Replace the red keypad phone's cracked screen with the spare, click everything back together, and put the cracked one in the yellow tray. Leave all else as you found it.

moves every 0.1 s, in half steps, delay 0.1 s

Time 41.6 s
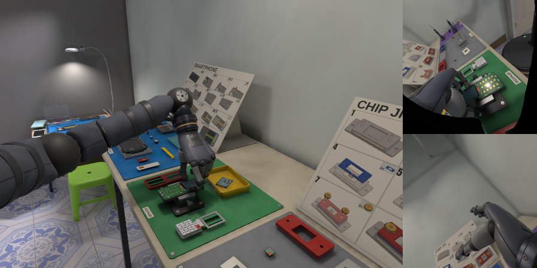C522 R558527248525491596587460473096t515488623i521606624m504606625r487607622l472604602e514581139 L495589388496600496448501586021t517479607i517432609m506455562r490458556l478458551e427557367

Lt499506501i499491500m500501503r500501502l500501501
Lt497506501i499492499m500501506r500503503l501503503
Lt499504500i500495499r500501506l500501504
Lt500498499i500499499m500500506l500501503
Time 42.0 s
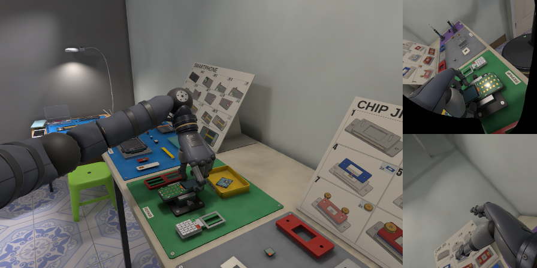C522 R558527248525491596587460473096t515488623i521606624m504606625r487607622l472604602e514581139 L495589388496600496448502586031t515486608i516424608m506456567r490460559l478460553e427557367

Lm500500506r500500504l500499504
L500496500t501497499m500501505l501501504
L500490500r500500502l501501504
L501484498r500500502
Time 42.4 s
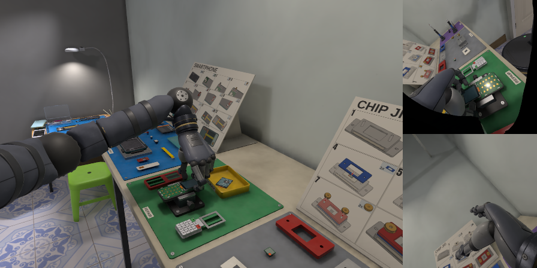C522 R558527248525491596587460473096t515488623i521606624m504606625r487607622l472604602e514581139 L495589388496600496449502586028t516483607i516424607m506456573r490460563l479460558e427557367

L502476494m500500501r500500502
L511474478501500498500
L526478454503500497500
L539488430503500497500
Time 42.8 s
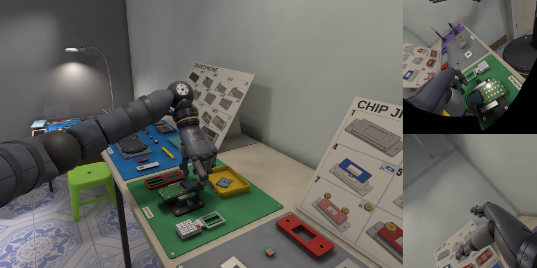C522 R558527248525491596587459473096t515488623i521606624m504606625r487607622l472604602e514581139 L497584384497600496449502586028t516483607i516424607m506457574r490460565l479461559e427556367

L546496415503500497500e499510498
L542516423503500497500
L530544442503500497500
L518554466
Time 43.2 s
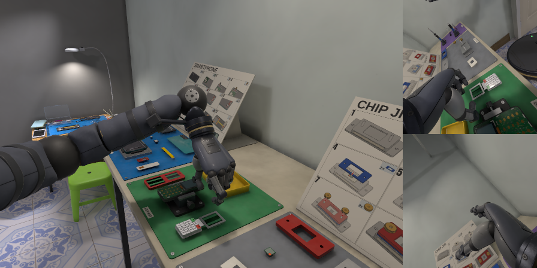C522 R558527248525490596587460473096t515488623i521606624m504606625r487607622l472604602e515581139 L507587367499600500449500586028t516483607i516424607m506457574r490460565l479461559e427560366

L508544488
L501526498
hold
hold
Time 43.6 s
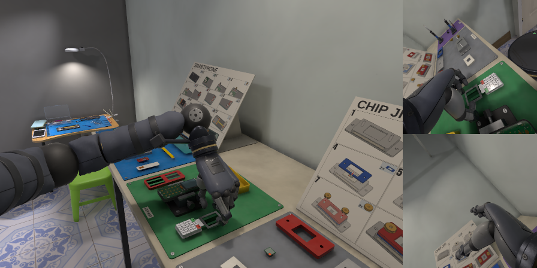C522 R558527248525491596587460473096t515488623i521606624m504606625r487607622l472604602e515581139 L508594365499600500449500586028t516483607i516424607m506457574r490460565l479461559e426563366

L500500500
hold
L500504500t500501500i500498500
L502512501501500498500
L502518501
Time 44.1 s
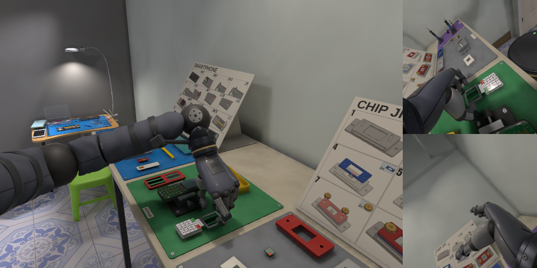C522 R558527248525491596587460473096t515488623i521606624m504606625r487607622l472604602e515581139 L508594365500600500449500586028t516483607i516423607m506457574r490460565l479461559e426563365

L502518501
L500514500
hold
L500500500
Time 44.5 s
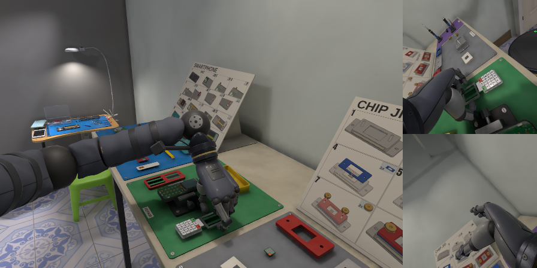C522 R558527248525491596587460473096t515488623i521606624m504606625r487607622l472604602e515581139 L508598365500600500449500586029t516483607i516422607m506457574r490460565l479461559e426564365

hold
hold
Lt500495500i500505500
hold
Li500505500
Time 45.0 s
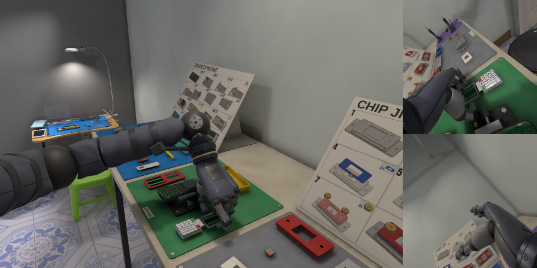C522 R558527248525491596587460473096t515488623i521606624m504606625r487607622l472604602e515581139 L508598365500600500449500586028t516483607i516423607m506457574r490460565l479461559e426564365

Lt501497500i501505500
Li501505500
Lt500502500i500501500
Lt499499499i500502499m500500499
Li500503499m500500497r500499498l500500498
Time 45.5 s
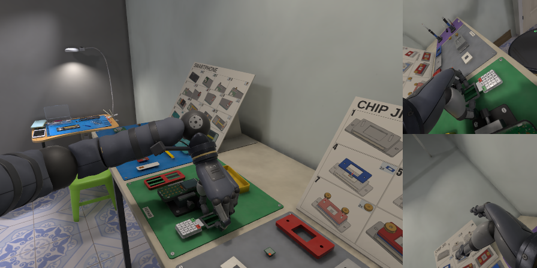C522 R558527248525491596587460473096t515488623i521606624m504606625r487607622l472604602e515581139 L508598365500600500449500586022t517480607i517429608m506457574r490460565l479461559e426564365

L500498500t500496499i500505499r500500497
L500494500t501496499i501505499m500500497l500500497
L500488500t501495498i501506498m500500497r500500497
L500482500t500494498i501507498m500500497l501499498
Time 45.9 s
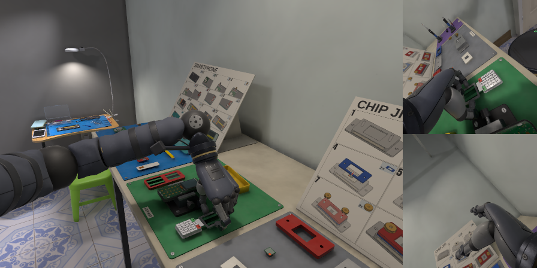C522 R558527248525491596587460473096t515488623i521606624m504606625r487607622l472604602e515581139 L508597365500600500449500586022t516479607i517429608m506457571r490460563l479461557e426564365

L500468500t500493498i501508497m500500497r500500497l501499498
L498450501
L489444517t500492498i501509497m500500497r500499497l500500498
L474450545
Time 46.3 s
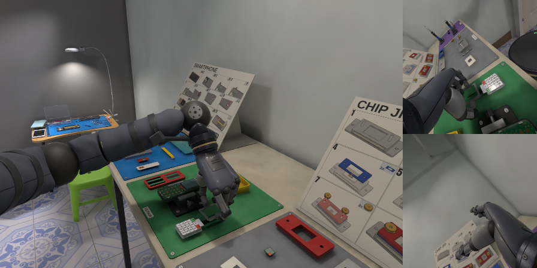C522 R558527248525491596587460473096t515488623i521606624m504606625r487607622l472604602e515581139 L508589366501600500449500586021t517479607i517429608m506456568r490460560l479460554e427561366

L461466568m500500497l500500498
L455486576r499499498l500499498
L458502573
L463510562t500491497m500499498
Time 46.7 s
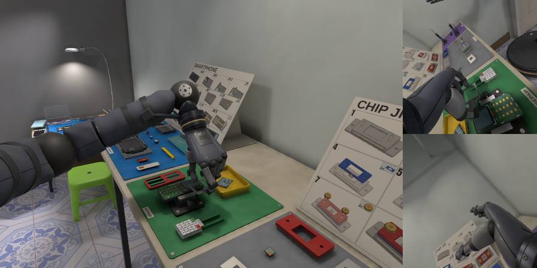C522 R558527248525491596587460473096t515488623i521606624m504606625r487607622l472604602e515581139 L501583378501600500449501586021t517479607i517429608m506456565r490459558l479460552e425557367

L475514543r500499499l500499499
L488518519
L497516503
hold
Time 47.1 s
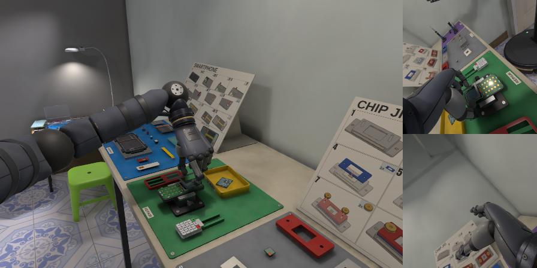C522 R558527248525491596587460473096t515488623i521606624m504606625r487607622l472604602e515581139 L495586388500600500449501586022t517479607i517429608m506455563r490458556l478458551e423556368

hold
hold
hold
L502504501496502505500
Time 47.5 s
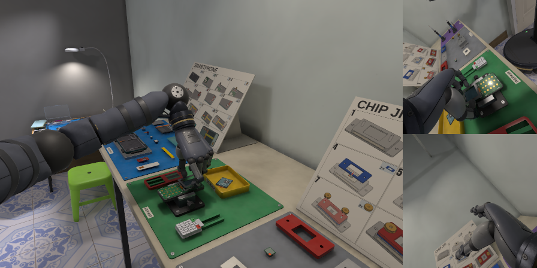C522 R558527248525491596587460473096t515488623i521606624m504606625r487607622l472604602e515581139 L495587388500600500449500586022t517479607i517429608m506455563r490458556l478458551e423556368

L502506501493502510500
L502510501495502511500
L500510500
L498506499
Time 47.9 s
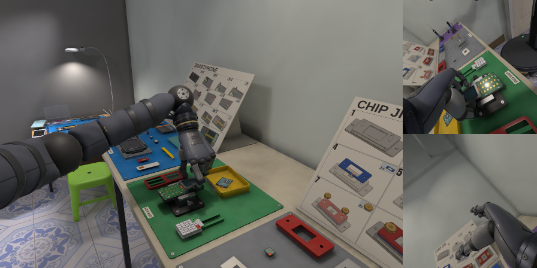C522 R558527248525491596587460473096t515488623i521606624m504606625r487607622l472604602e515581139 L495589388494600496450500587022t517479607i517429608m506455563r490458556l478458551e428557367

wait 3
Lt500496499i501505499
Lt500499500i500501500
Lt500502500i500498500
Lt500503500i500497500
Lt499505500i499495500
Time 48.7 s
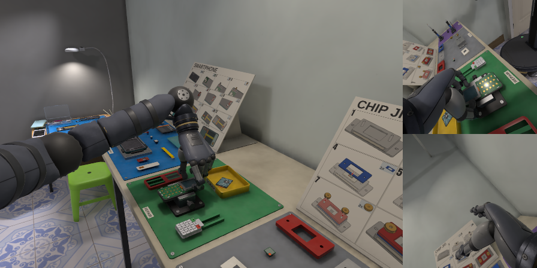C522 R558527248525491596587460473096t515488623i521606624m504606625r487607622l472604602e514581139 L495589388494600497450500587023t517480607i517428608m506455563r490458556l478458551e428557367

Lt499504500i499494500m500501503r500501502l500501502
Lm500501507r500501504l501502503
Lm500502507l501502505
Lm500500506r500501506l500501503
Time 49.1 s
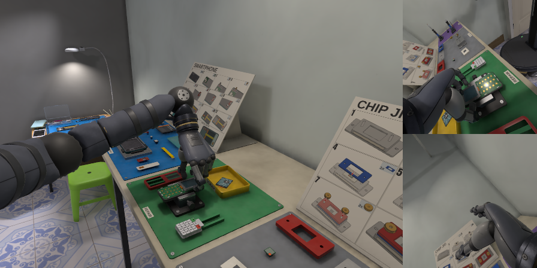C522 R558527248525491596587460473096t515488623i521606624m504606625r487607622l472604602e515581139 L495589388494600497450500587030t516484607i516422608m506457567r490459559l478460553e428557367

Lm500500505
L500498500501500498500m500499504r500501505l500500502
L502494501504500495500r500500502
L502492501504498493500r500500502
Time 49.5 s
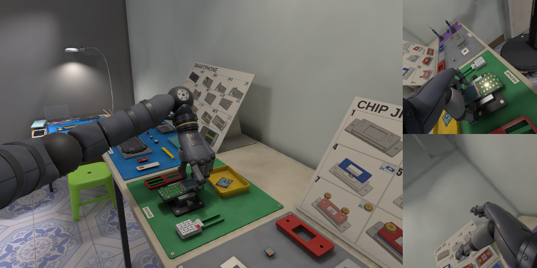C522 R558527248525491596587460473096t515488623i521606624m504606625r487607622l472604602e515581139 L495588388495600497450500587030t516484607i516422608m506457573r490460565l478460557e428557367

L500492500504498493500l500500502
L499494502504500495500
hold
Ll501500501
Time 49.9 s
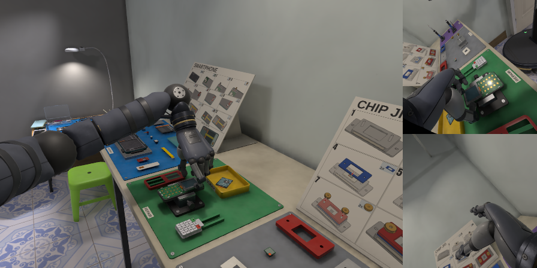C522 R558527248525491596587460473096t515488623i521606624m504606625r487607622l472604602e515581139 L495587388500600500449500586031t516484607i516422608m506456574r490460566l478461559e425557367

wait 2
Lt501492499i501508499
Lt501489499i501511499
Lt501489500i501511500
Lt500500499i500501499
